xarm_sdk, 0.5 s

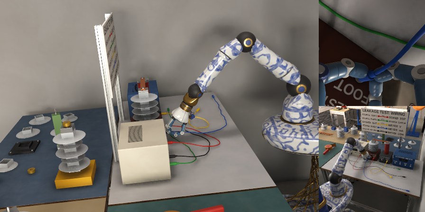R 688 102 45, 56 8 -82, -28 96 -9, 6, tips 0 -14 134, 7 7 131, -3 8 130. Base. Camera 457 1716 787, 15 -93 -34, -99 -13 -9
arm.set_servo_cartesian([687.7, 102.0, 44.5, -173.6, 33.9, -160.1])
arm.set_gripper_position(38)
arm.move_thumb(0.0, -14.4, 133.5)
arm.move_index(7.4, 6.6, 130.8)
arm.move_middle(-3.5, 8.4, 130.5)
base.move(0.0, 0.0, 0.0)

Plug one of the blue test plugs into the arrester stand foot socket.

arm.set_servo_cartesian([696.3, 104.6, 44.8, -173.6, 34.1, -160.0])
arm.set_gripper_position(0)
arm.move_thumb(0.0, 3.2, 120.7)
arm.move_index(-9.9, -5.7, 114.6)
arm.move_middle(9.4, -5.6, 114.7)
